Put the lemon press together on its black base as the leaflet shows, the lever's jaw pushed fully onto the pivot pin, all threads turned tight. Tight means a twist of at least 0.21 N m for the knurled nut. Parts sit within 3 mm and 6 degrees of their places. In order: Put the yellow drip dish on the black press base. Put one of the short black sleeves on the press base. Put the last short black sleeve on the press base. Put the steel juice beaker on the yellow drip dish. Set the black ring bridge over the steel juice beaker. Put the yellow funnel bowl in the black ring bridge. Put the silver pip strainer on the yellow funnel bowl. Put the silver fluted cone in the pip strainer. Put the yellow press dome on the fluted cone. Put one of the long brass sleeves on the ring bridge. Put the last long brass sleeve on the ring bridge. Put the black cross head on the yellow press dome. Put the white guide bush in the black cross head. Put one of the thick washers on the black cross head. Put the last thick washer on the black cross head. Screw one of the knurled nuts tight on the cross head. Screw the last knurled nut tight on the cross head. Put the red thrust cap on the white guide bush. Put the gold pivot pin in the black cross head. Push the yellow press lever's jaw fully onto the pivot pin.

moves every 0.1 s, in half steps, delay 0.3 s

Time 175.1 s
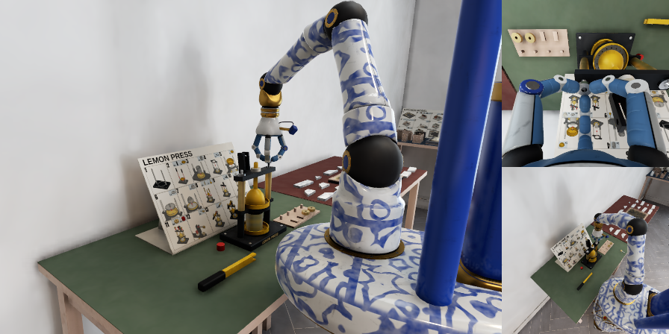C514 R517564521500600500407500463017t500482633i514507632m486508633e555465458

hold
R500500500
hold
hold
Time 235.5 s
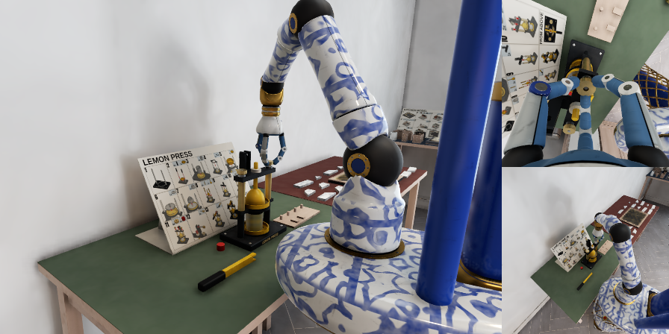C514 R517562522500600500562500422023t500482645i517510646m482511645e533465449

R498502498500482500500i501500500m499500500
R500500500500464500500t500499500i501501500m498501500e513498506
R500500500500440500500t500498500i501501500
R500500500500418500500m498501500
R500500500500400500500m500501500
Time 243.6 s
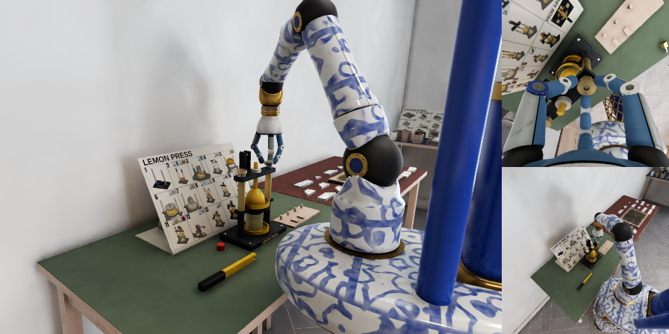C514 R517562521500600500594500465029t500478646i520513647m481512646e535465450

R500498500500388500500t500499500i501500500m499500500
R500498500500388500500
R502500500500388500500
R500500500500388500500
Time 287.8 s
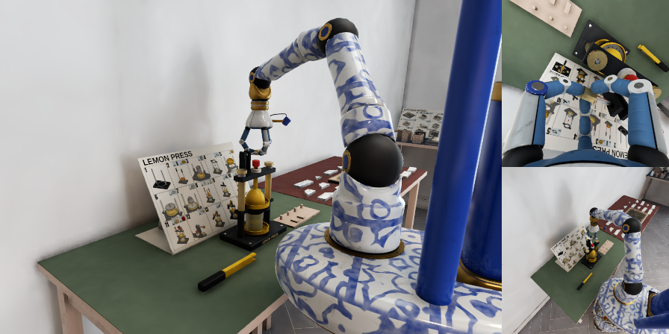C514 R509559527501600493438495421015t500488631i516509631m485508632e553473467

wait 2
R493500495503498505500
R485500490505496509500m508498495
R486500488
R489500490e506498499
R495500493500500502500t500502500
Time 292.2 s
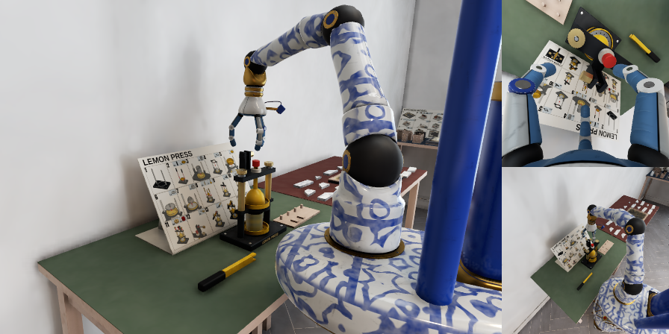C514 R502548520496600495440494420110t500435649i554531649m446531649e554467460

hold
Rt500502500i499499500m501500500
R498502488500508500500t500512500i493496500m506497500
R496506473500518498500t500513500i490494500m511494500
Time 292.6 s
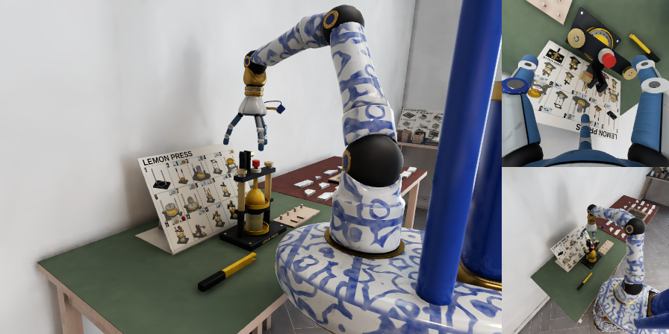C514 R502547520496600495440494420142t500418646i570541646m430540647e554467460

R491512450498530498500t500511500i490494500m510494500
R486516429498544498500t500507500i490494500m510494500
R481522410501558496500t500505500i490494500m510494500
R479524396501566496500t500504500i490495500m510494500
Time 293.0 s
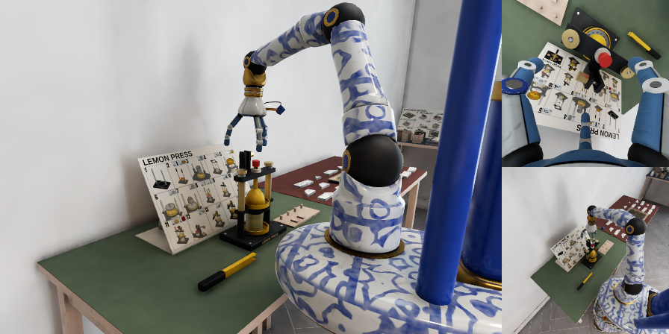C514 R501548517496600496435494425130t500428647i564537647m436537647e553465458

R478526389499570496500t500505500i490495500m510494500
R480526390499572496500t500507500i490494500m510494500
R480526390498572498500t500508500i490494500m510494500
R478526389498572498500t500509500i490494500m510494500
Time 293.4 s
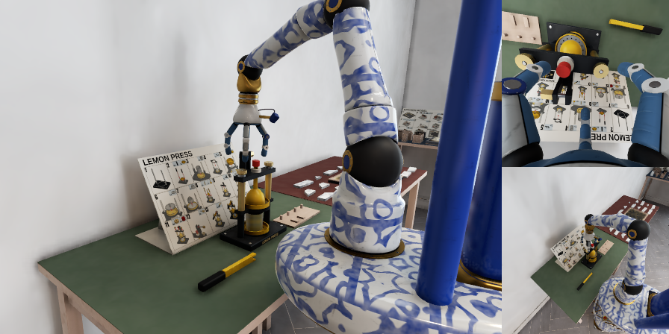C514 R498553499497600498410496457105t500436647i552530647m449530647e551459445

R478526389498572498500t500509500i490494500m510494500
R478528391500572498500t500509500i489494500m511494500
R481544400500566498500t500509500i489494500m511494500
R485566415498556500500t500512500i489494500m510494500
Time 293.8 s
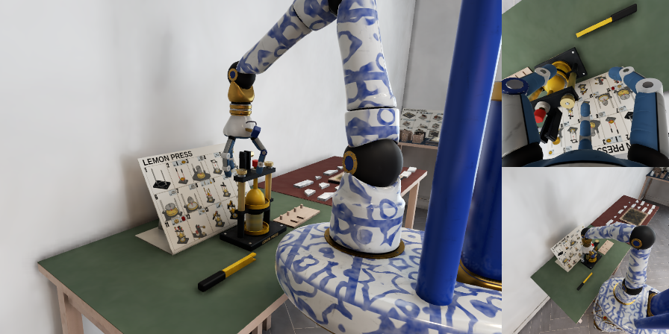C514 R493559475499600499401499510081t500446647i540523647m461522647e549455432

R489588442498540500500t500512500i495497500m505497500
R493604469500524500500t500512500i496497500m504498500
R496612485t500504499i497498499m503499499
R499614496t500506498i489494496m510494496
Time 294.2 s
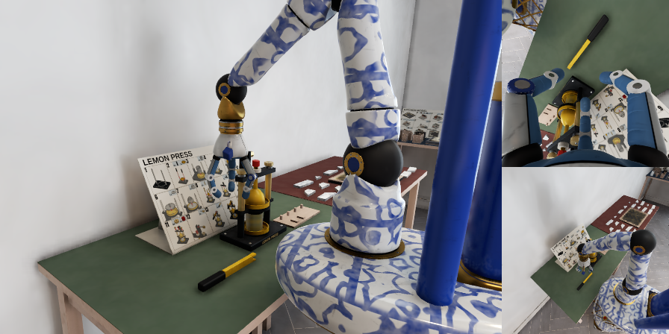C514 R489569453500600500417500556053t500458647i527516647m473515647e546454427

R500608500t500503500i499500500m501500500e425552553
R500598500500500502500t500503501i502501501m498501501e427554540
R500574502t500503501
R500550502t500501500
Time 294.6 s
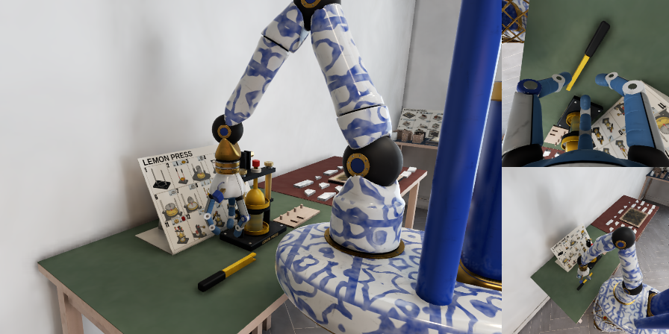C514 R488593448501600500423501564037t500468646i521512646m479512646e531462439

R500526500t500502500
R500510500
hold
hold
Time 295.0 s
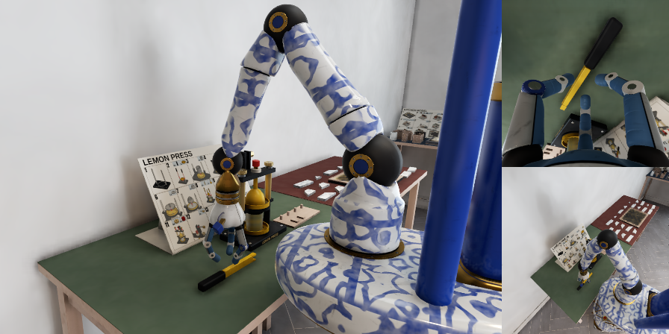C514 R488610448500600500423501564036t500472647i522513647m478513647e518471445

hold
R504516503t500504500i497498500m503498500
R505532505498502500500t500505500i496497500m504497500
R503534505t500505500i496497500m504497500
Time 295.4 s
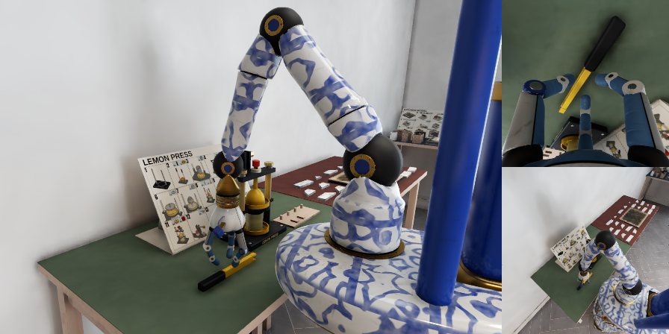C514 R488611448500600500423500564036t500474647i522513647m478513647e517472445

R504530503t500505500i497499501m504498500
R508530501t500505500m505498500
Rt500505500i500503504m505498500
Rt500500499i502503505m505497500
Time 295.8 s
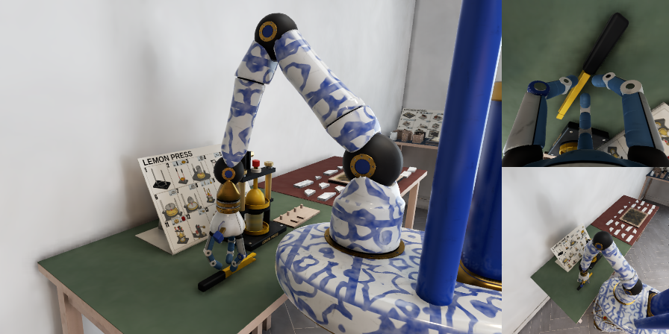C514 R488615449499600499424500565026t500479647i519509644m481511647e514475446

Rm504497500
R508524503t500499500i502503505m505497500
Ri507506505m505497500
Rm505497499
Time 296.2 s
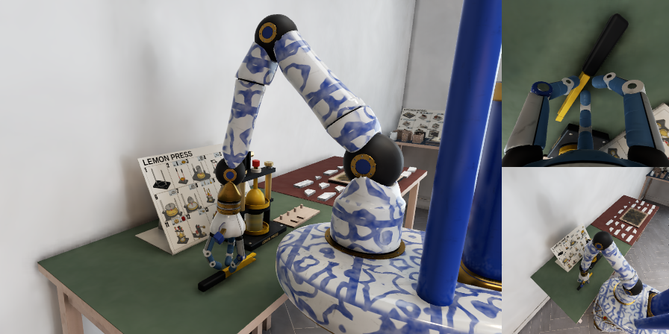C514 R488616448497600498424499565021t500481647i519509642m487508647e514475447

Ri507506506m505497500
Ri508507507m505497500
Rt500502499i507507507m501498499
Rt500513494i494499502m514490489
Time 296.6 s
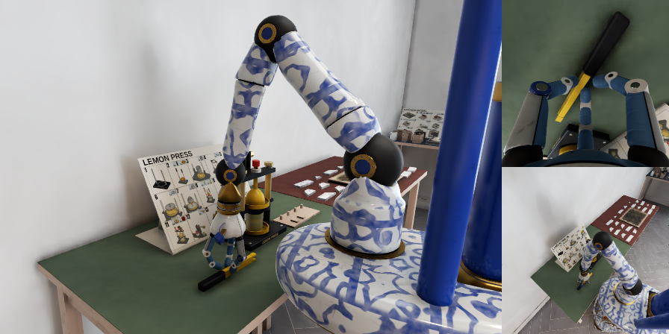C514 R488616449498600498424499565019t500480647i521509640m492506647e514476447

Rt500524487i481492494m526483476
Rt500530481i472487487m531480467
Rt500527483m524479473
Ri480489488
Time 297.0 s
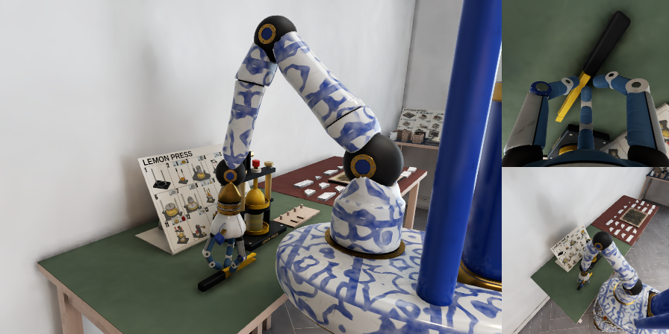C514 R488617449498600498424500565013t500482646i519509640m498505644e514476447

Rm523478474
R500504500
R500494500
R500480500
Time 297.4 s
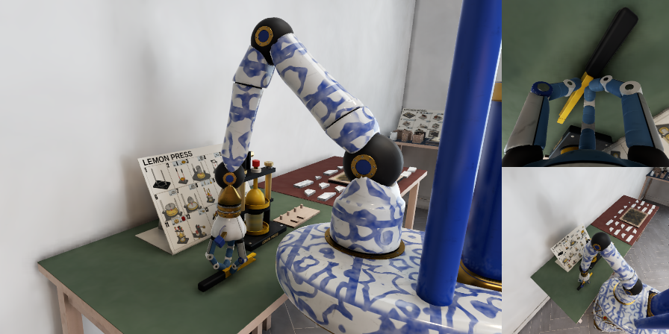C514 R489618449500600499424501565008t500485644i513507640m503507642e512477447

R500472500
R502474500
R500484500
R500492500
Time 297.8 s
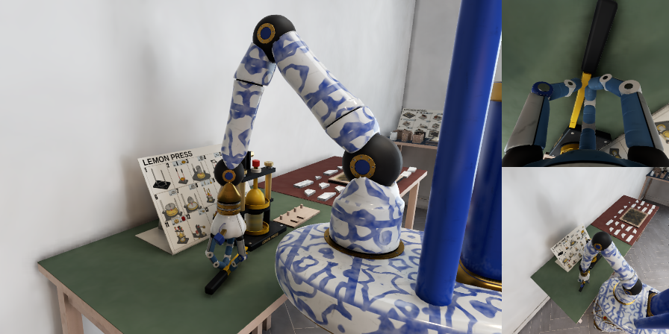C514 R489615449500600499424501565009t500486644i515505640m505507641e513475446

hold
R500498500
Ri477491486m519478475
hold
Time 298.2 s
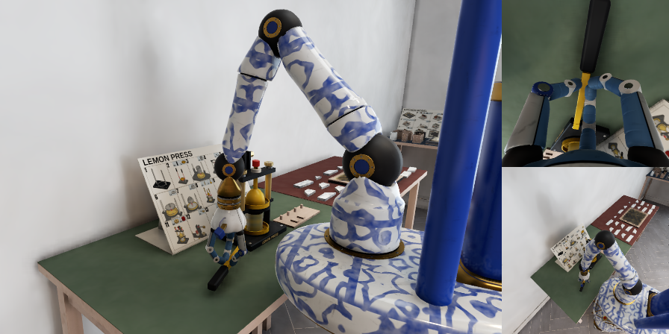C514 R489612449500600499424501565009t500486644i515505640m506506641e516473446

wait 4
Rm519477476
hold
hold
hold
R500514500
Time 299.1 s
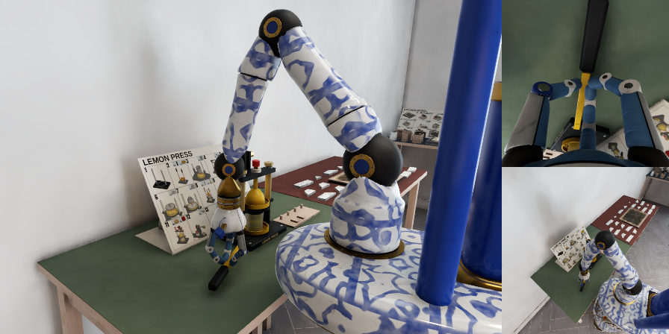C514 R489612449500600499424501565009t500486644i515504640m506506641e516473446

R500526500
R500526500
R500518500m518476475
R500510500
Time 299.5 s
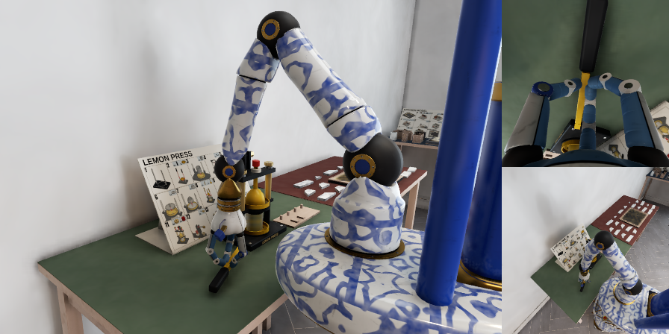C514 R489615449500600499424501565010t500486644i516504640m506506641e515474446

hold
Rm520479475
R500502500502498500500
hold
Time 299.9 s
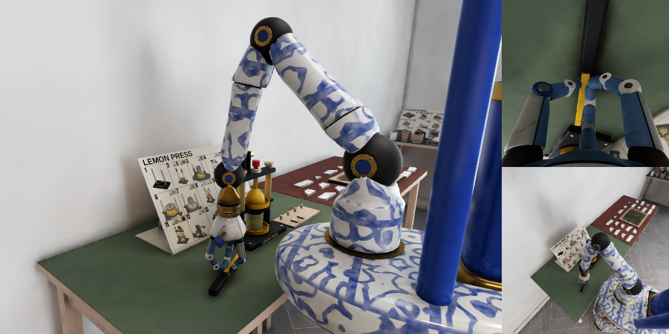C514 R489618449500600499424501565010t500486644i516504640m506506641e512477446

hold
R502504500t500519489i482493490m516483482
Rt500507497i493498497m506494495
Rt500499500i500500501m499500500
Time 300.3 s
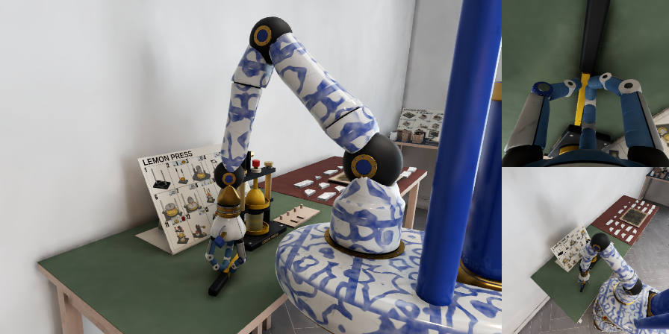C514 R489618449500600500423500564010t500486644i516504640m506506641e511477446

Ri500501500m499500500
Rt500498500i500501500m498500500
Rt500498500i501501500m498500500
Rt500494500i504504501m491501501
Rt500487501i510509503m478508503
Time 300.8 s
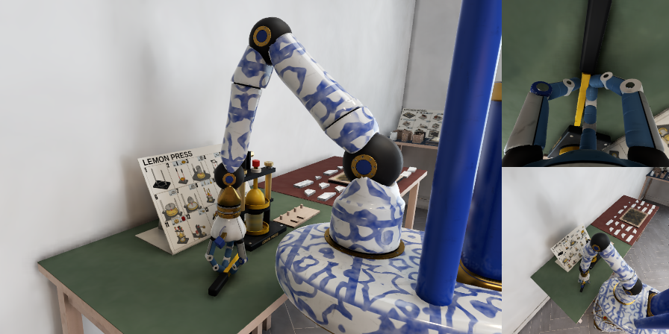C514 R489618449500600500423500564014t500484644i518505641m505509642e511477446

Rt500489502i509509504m470512503
Rt500495501m470510502
Rt500499501i502503502m486500502
Ri499501501m498496501
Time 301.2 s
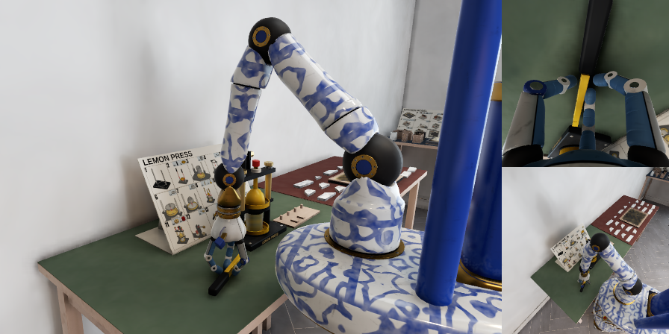C514 R489618449500600500423500564029t500474645i524511643m492513644e511477445

Ri498500501m503495502
Ri497499500m503496501
Ri498499500m502496500
R500496500m502497500
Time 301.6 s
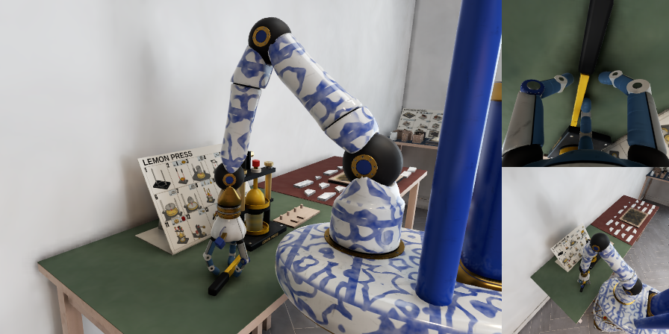C514 R489618449500600500423500564045t500471646i527515646m473517646e511477445

R500482500
R500468500m501500500
R500464498m500501500
R500470500m499501500
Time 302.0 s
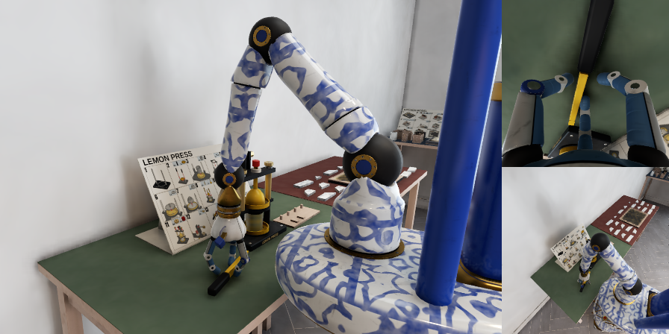C514 R489618449500600500423500564041t500471647i525514646m475513647e511477445

R500482500
hold
hold
hold
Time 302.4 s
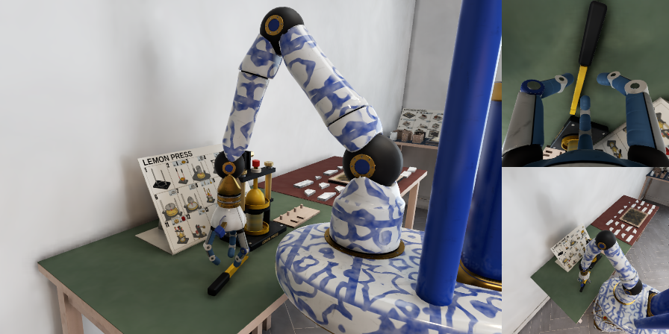C514 R489611449500600500423500564041t500471647i525514646m475514647e517472445

R500496498500490500500t500501500i499500500m502499499
R501492496500476500500t500505498i494497498m508496497
R499492496500464500500t500502500i499499500m502499500
R499496494500460500500t500503499i496498499m504498499
R501506496500474500500t500507498i491495497m509495497
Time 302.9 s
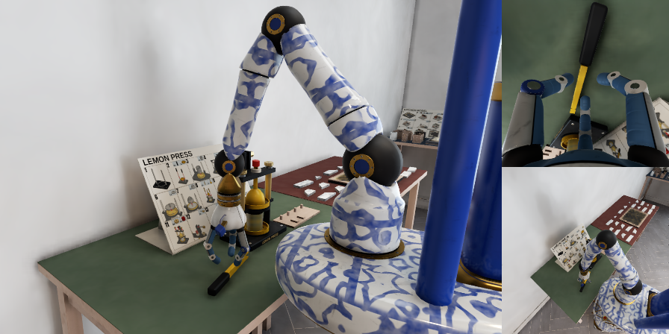C514 R489610449500600500421500562041t500472647i525514646m475514647e518471445

R500514498500490500500t500499501i501500501m498501501
R500512500
Ri505503502
hold
